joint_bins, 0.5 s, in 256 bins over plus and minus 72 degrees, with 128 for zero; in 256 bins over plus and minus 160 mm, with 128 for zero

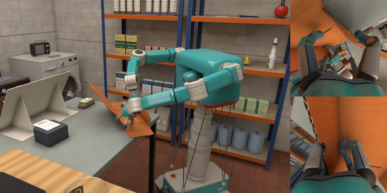R joints 91 28 -91 77 107 -77 113, 457 -63 812, -22 2 -98, 62 -77 -15, 7, tips 0 -11 120, 8 0 119, 0 9 119, -11 0 120. L joints 82 40 -90 57 -21 56 15, 587 84 868, -4 -82 -57, 97 10 -21, 97, tips 0 57 123, 54 0 123, 0 -54 123, -54 0 123. Torso joints 375. Base. Camera 976 1266 1424, -37 -87 -34, -92 39 2

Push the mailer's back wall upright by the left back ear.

128 128 128 128 128 128 128 6 128 128 128 128 128 128 128 129 128 129 128 127 129 128 129 125 123 145 116 240 128 135 128 134 128 128 128 122 128 121 128 128 128 128 128 128
